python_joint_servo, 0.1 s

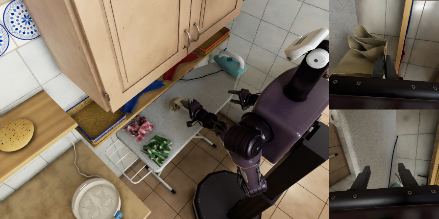R joints -11 68 -65 119 51 -22 -45, 377 -256 1006, 87 8 -49, 49 4 87, 60. L joints -24 -7 -27 111 23 -10 -107, 502 52 1095, 97 -5 -25, 25 -2 97, 4. Torso joints 944. Base. Camera -28 653 2140, 44 -38 -81, -67 -74 -2
right.servo_j([-0.188, 1.191, -1.142, 2.079, 0.893, -0.386, -0.788])
right.gripper.move(0.060)
left.servo_j([-0.424, -0.114, -0.479, 1.934, 0.405, -0.174, -1.859])
left.gripper.move(0.004)
torso.move(0.944)
base.move(0.000, 0.000, 0.000)

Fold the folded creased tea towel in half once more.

left.servo_j([-0.360, -0.099, -0.515, 1.830, 0.434, -0.061, -1.804])
left.gripper.move(0.000)
